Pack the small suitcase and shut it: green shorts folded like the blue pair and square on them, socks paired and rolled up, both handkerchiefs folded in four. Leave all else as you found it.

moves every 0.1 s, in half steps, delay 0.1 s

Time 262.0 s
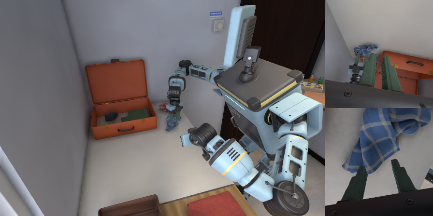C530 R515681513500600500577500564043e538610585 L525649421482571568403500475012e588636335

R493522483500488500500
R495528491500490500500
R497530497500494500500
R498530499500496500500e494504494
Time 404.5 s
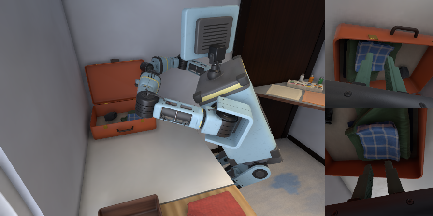C530 R456647532475594476592531523022e535599588 L464648502467594504408469477022e479596423

B479489500
L507498502500500500500 B469482500
B460477500
B452474500
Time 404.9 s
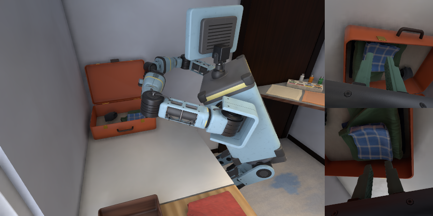C530 R467647535475594476592531524022e549599591 L475648505467594504408469476022e493597426

B447471500
B444469500
B444469500
B445470500
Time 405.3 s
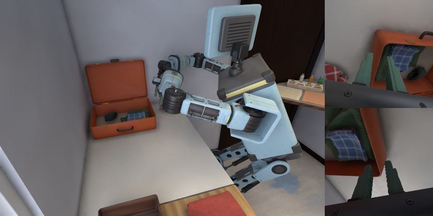C530 R493647541475594476592531523022e575599597 L501648511467594504408469477022e519597432

B448472500
L498500499 B454475500
B462479500
B470483500
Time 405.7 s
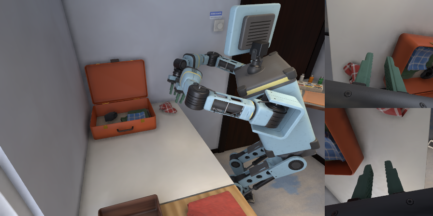C530 R518647546475594475592531523022e598599603 L525647517467594504408469477022e542597438

B480489500
B491495500
hold
hold
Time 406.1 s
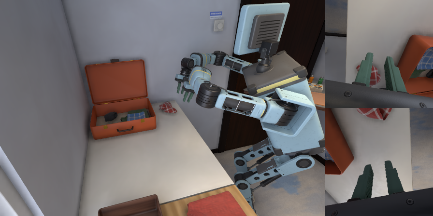C530 R526647549475594475592531523022e604599604 L534647519467594504408469477022e548597439

hold
hold
hold
hold
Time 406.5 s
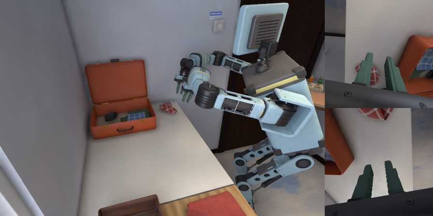C530 R525647548475594476592531523022e603599604 L533648518467594504408469477022e548597439

hold
R504504513498510499540 L500508506502498499540
R511506528496520499540 L500518513504496499540
R517512541495528497540 L498526520506494498540
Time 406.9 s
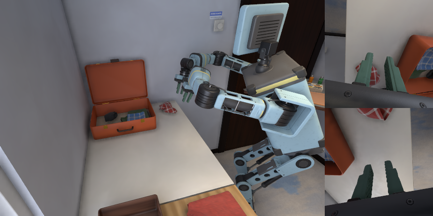C530 R526648550474594476593531518035e606600606 L533649519468594505408470475033e547598440

R519516549493532498540 L496530522508492500530
R517518549493534498534 L495532525510490499500
R515520548493536498500 L496532528510492499500
R510522545493538496500e529502520 L496532528508492498500
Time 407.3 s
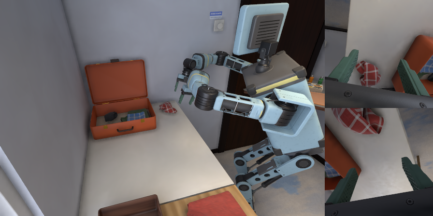C530 R529651560470593478595530494090e613602613 L532655524468594509409472468070e547603443

R507522542493536496500 L496532528508492498500
R499520538493536498500 L496530528510492497500
R495524533493536498500 L494528527510490499500
R494524529491536499500 L494526527510490499500
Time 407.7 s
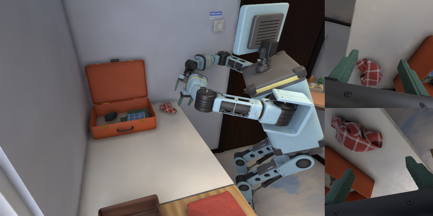C530 R530656569466592482590527467090e617604616 L531662530469594513411476461070e548608447

R493522525490536501500 L496524526508490500500
R492520523490534503500 L496522526508490500500
R492522523490534503500 L497522526510490497500
R490526522490536501500e506508505 L496522526510490497500
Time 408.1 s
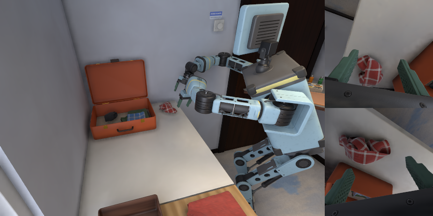C530 R529661574461591485578524442090e619606618 L530667536469594517414480452070e549612451

R489526520490536501500e503506503 L494522527508490498500e507512517
R489526520490536501500e503508503 L494522527508490500500e508508520
R491526519489534503500 L494518529510490499500
R491532519490534501500 L496526528508492498500
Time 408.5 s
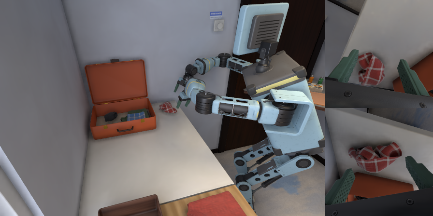C530 R526666579457589489559519422090e620608618 L529672542469593520418484445070e550615455

R489530518490534501500 L494520529508492500500
R490524514492528500500 L495516525508492500500
R494518508494520502500 L497512518506494498500
R497508503 L499506509
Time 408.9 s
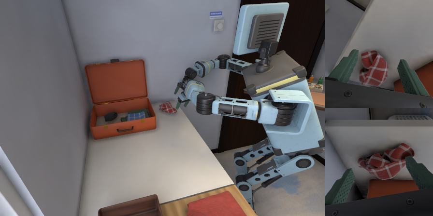C530 R524672582454588493540513409090e619611618 L528676548469592524421489439070e552619459

R501502502500504500500
L500500500
hold
hold
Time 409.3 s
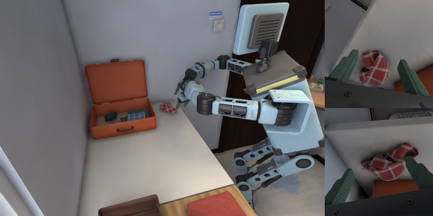C530 R524673582453588494537513408090e619611618 L528677549469592524422490439070e552619459

hold
R498500501
hold
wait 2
R496502501506494505460 L499502502498502507460
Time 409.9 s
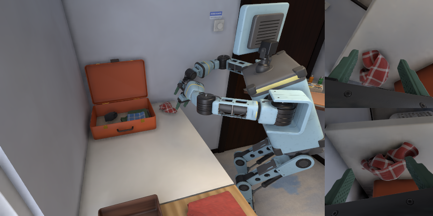C530 R524673583453588494537513408090e619611618 L528677548469592524422490439070e552619459

R490504503515490508460 L497504503498504513460
R487508506522486510460 L495506506497506518460
R485508507525482513460 L494508506496506520473
R484510509526482515461e498498499 L494508508494508523500
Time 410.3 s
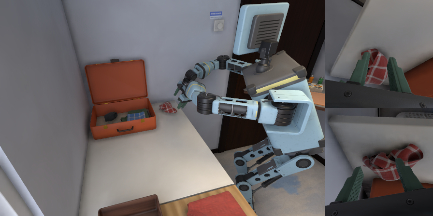C530 R522674584447585501545529415043e618612617 L527678550459588523421479442019e553618461

R484510509527482515500 L494508508494508523500
R483508507528482517500 L494508508494508523500
R485508507528482517500 L494508508494508523500
R485510507527482515500 L494508508494508523500e508494514
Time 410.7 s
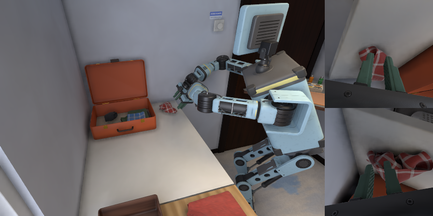C530 R518676585437577509551550430018e618613617 L526680551446581523423463448019e554619464

R483508507527482515500 L494508508494508523500
R483508507527482515500 L494506508494508523500
R485510507527482515500 L496508507494508523500
R485508505527482515500 L496506507494508523500
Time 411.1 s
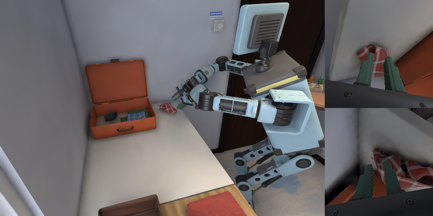C530 R515678587427567515552568449018e617615616 L525681553434572523427448455019e556618467

R485508505527482515500 L496506507496508522500
R485506505527482515500 L495506510496508522500
R485508505527482515500 L497508509494508523500
R485508505528482517500 L496506507494508523500
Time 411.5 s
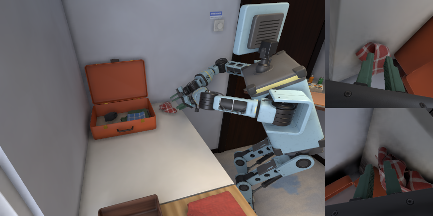C530 R511680587418555517550582472018e617619616 L524683555425561526435435461019e558620470

R487508504526482515500 L496506507494506523500
R489504503521486513500 L495504506495506518500
R492502502515490508500 L498504507497504511500
R496502501509494503500 L499502502500502506500
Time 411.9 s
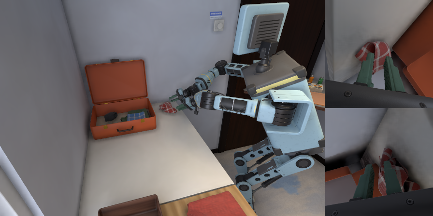C530 R509681588412545515544589491018e617623616 L523684557418551527442426466019e560622473

R498502501502498501500
hold
hold
L495504504e499512498
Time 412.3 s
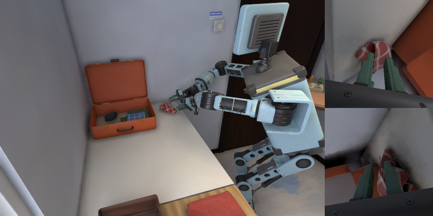C530 R509681588411544515543590493018e617623616 L523684556418550528443425466019e560622473

Re498494501 L487508506e501522498
L479512506e503530497
L475514508
L473518508
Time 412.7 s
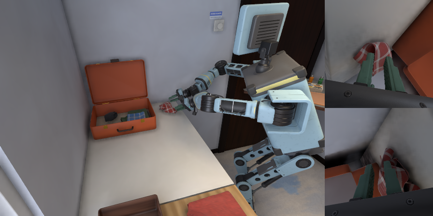C530 R509681588411544515543590493018e617623616 L519686558418550527443425466019e561627472

L476516511
L480512508
L487508506
L492504502
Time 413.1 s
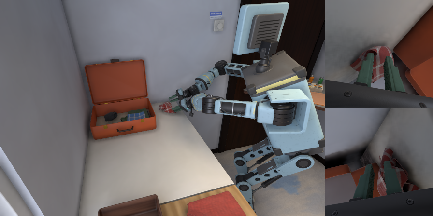C530 R509681588411544515543590493018e617623616 L515689560418550528443425466019e563630474

hold
hold
hold
L506496498
L511494497
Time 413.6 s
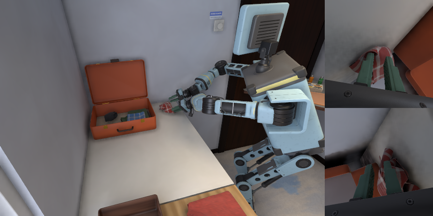C530 R509681588411544515543590493018e617623616 L515689560418550528443425466019e563630474

L518492497
L520494498
L518496499
L512498498
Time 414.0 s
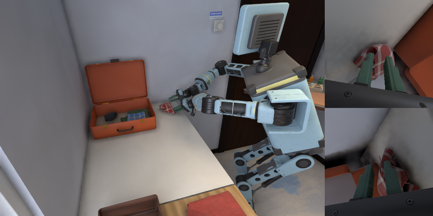C530 R509681588411544515543590493018e617623616 L519688559418550528443425466019e562629473

L508500500
hold
hold
hold
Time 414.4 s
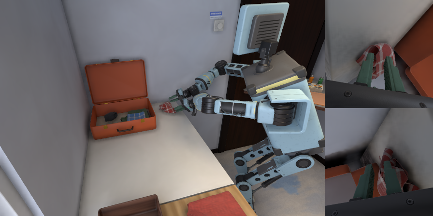C530 R509681588411544515543590493018e617623616 L520688559418550528443425466019e562629473

L496504501
L492506502
L489508503
L487508504
L485508505
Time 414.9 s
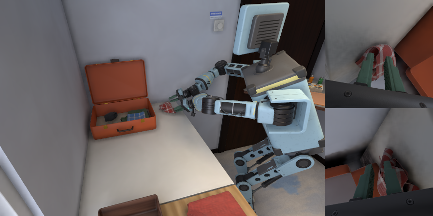C530 R509681588411544515543590493018e617623616 L518689560418550528443425466019e563630474

L482504503
L484502501
L490500501
L496500499
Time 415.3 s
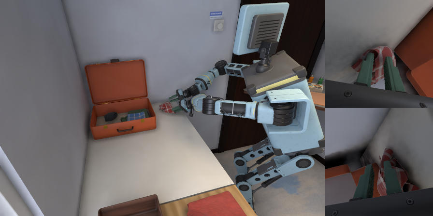C530 R509681588411544515543590493018e617623616 L514690560418550528443425466019e564631475

hold
hold
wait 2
L496500501
L494500500
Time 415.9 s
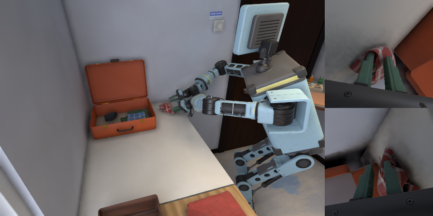C530 R509681588411544515543590493018e617623616 L514690560418550528443425466019e563631474

L492500500
L489498499
L490498501
L494498500
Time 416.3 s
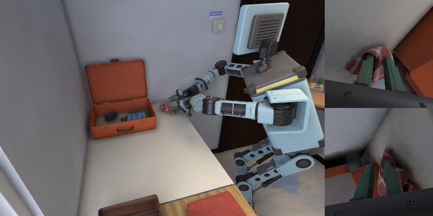C530 R509681588411544515543590493018e617623616 L512690560418550528443425466019e564631475

L498500499
hold
hold
hold
L500500500500500500481
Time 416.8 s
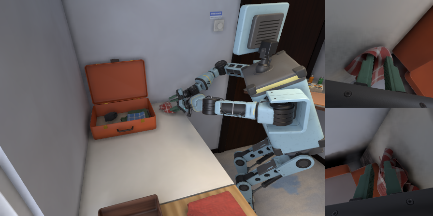C530 R509681588411544515543590493018e617623616 L511690560418550528443425466019e563631474

hold
hold
hold
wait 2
L502492499492504502500
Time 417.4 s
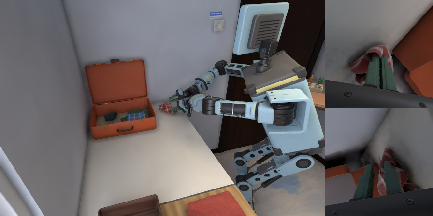C530 R509681588411544515543590493018e617623616 L511689560418550528443425466002e563631474

L502482499484510503500
L504474499478514505500
L504468499475514506500
L506466500473516506500
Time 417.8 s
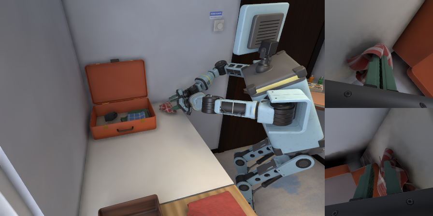C530 R509681588411544515543590493018e617623616 L512686560419551528443420480002e562626474

L504466501473516506500
L502466499473518506500
L501466498472518504500
L503466497472516504500
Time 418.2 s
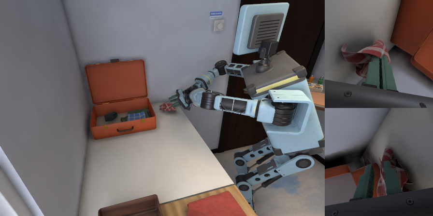C530 R509681588411544515543590493018e617623616 L513678560420553527446416504002e560619473

L504464499472516504500
L502464499472518504500e494478495
L500464500474518504500
L502466499473518502500
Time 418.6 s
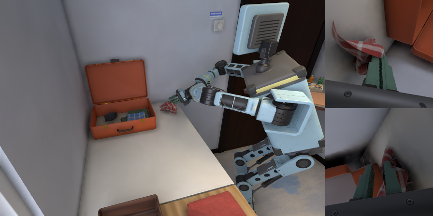C530 R509681588411544515543590493018e617623616 L513670559421556526451418528002e559613472

L502464499474518504500
L502472499478516503500
L500480500484510503500
R500500500 L500490500492504500500
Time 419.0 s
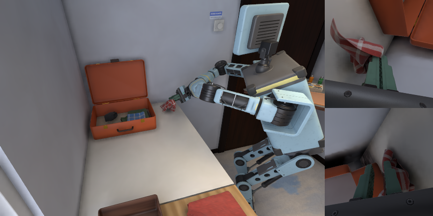C530 R509681588411544515543590493018e617623616 L513664559423559526458423548002e559608471

hold
hold
hold
hold
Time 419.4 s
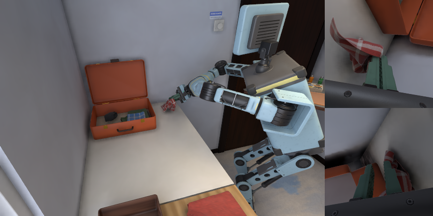C530 R509681588411544515543590493018e617623616 L513663559423559525458424550002e559607472

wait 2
R510492499500500500507 L500500500500502500500
R522486497
R530486495494500502500
R531490493486500502500
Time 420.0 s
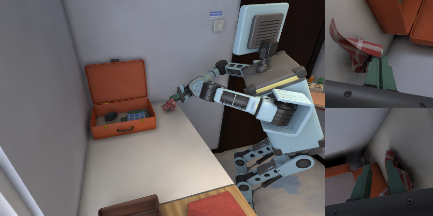C530 R512679588411544515543590492025e620622618 L513663559424559526458424550002e559607471

R524498491475498501500
R516504491467498502500
R512508492465498502500
R510508493467498502500
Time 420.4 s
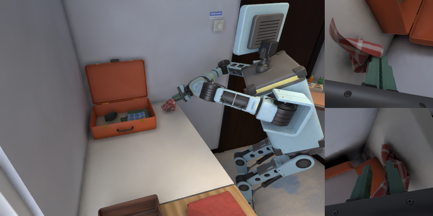C530 R517679586411545505542587475025e627624621 L513663559424559526458424550002e559607471

R508508493471498502500
R505508494480500502500
R502504499490500501500
R500500500
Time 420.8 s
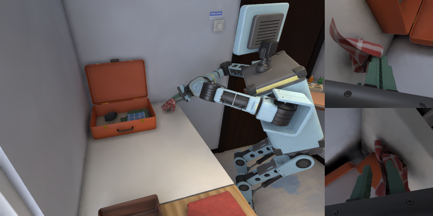C530 R518681584410544497541582460025e630627622 L513663559424559526458424550002e559607471

hold
hold
hold
R494502494500500500496
R486502490
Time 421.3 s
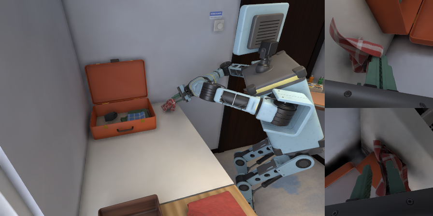C530 R518681584410544496541582459025e629627622 L513663559424559526458424550002e559607471

R478502490e474494489
R473504494e473496487
R471508494
R474512497
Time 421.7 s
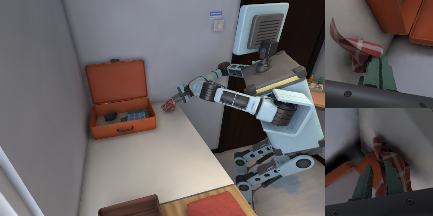C530 R512682582410544496541582459021e624627619 L513663559424559526458424550002e559607471

R479512498
R485508498
R492504500
hold
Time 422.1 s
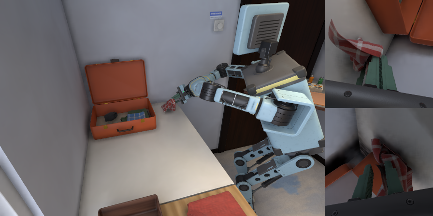C530 R509684582410544496541582459021e621628617 L513663559424559526458424550002e559607471

hold
hold
hold
hold
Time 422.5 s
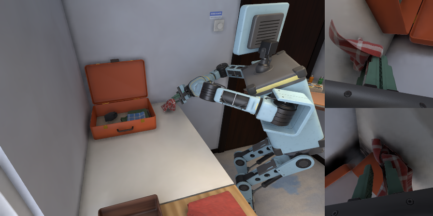C530 R509684582410544496541582459021e621628617 L513663559424559526458424550002e559607471

hold
hold
R500500500500500500478
hold
hold
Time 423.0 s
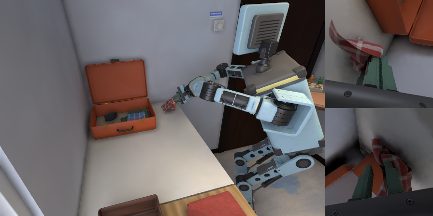C530 R509684582410544496541582459013e621628617 L513663559424559526458424550002e559607471

hold
hold
hold
R500488500505498494500 L501484498503496495500
R499472498508498491500 L502466493505492490500
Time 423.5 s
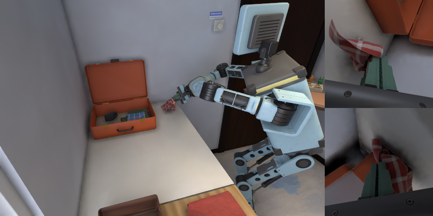C530 R509684582410544496542581460001e621627617 L513663559424559526458424550002e559607471

R501452496511498488500 L502452487506488486500
R503442495512498486500 L503448482508488485500
R505434494512496484500e486406494 L502444480508488485500
R506436492511494482500e486402490 L501450477508486485500e494466479
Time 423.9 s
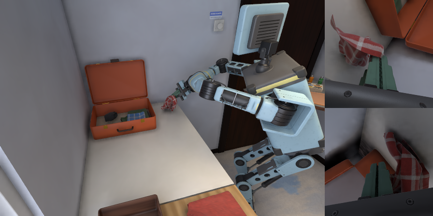C530 R509673581415552499550580467001e618611617 L514652556428565523447427542002e557601467

R509436489511494480500 L501454470509484487500
R511436482509494481500e495424483 L500456466509484489500
R516442476509494483500e498446486 L501466462507486488500
R515442474508494485500e503452489 L500466460507488489500
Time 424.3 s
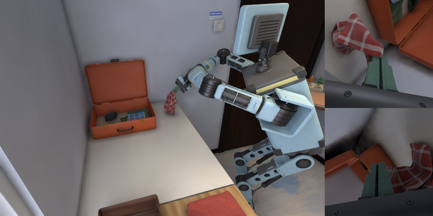C530 R511659579422563499561575476001e617595614 L514643550432571519436430531002e556595462

R517440472506494486500e503462491 L500466458507488489500
R518442469505494484500e501468489 L501468456505488490500
R520444469507494483500 L501468456505488490500
R519442467508494485500 L503468455505486490500
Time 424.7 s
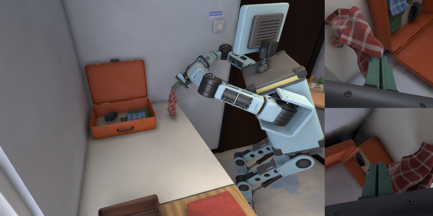C530 R515646573430571500570569483001e618587612 L514635541436575517428434521002e553591453

R521446466508494485500e495474485 L504468453507486489500
R522450464507496483500e491480484 L506470450507488489500
R522452462503500482500 L510472449502496487500
R521454460500506485500 L511472447498504486500
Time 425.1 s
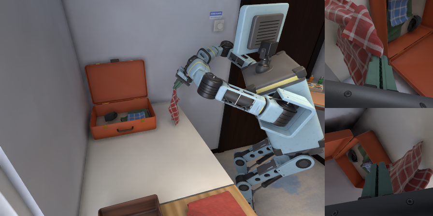C530 R520634565438579501578561489001e616581608 L515629531441579516422439512002e551588444

R524456455498510486500 L512472444496506487500
R524460455498510486500 L513474446496508487500
R523462453496510487500e482488476 L512476444496508487500
R525468451496510487500 L512478444496508487500e499488450
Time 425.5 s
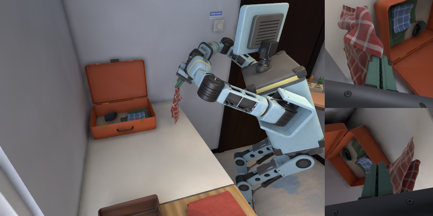C530 R525625554447585503583553484001e613575602 L518623520450585517417447517002e550586432

R525472451498510486500e479486471 L512482444496506487500e503490447
R525472451498508488500e475496472 L515482445497506489500
R521482458499508490500 L511488453495506491500
R514490471498506492500 L507492467496504493500
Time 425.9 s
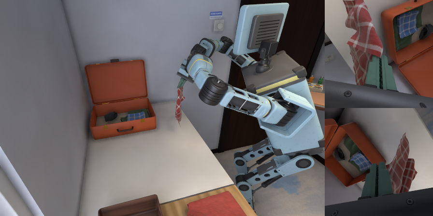C530 R530619543455589504587545478001e608573595 L521618508459589519414455522002e550584422

R506494486499504496500 L502498480496502495500
hold
R499500504
hold
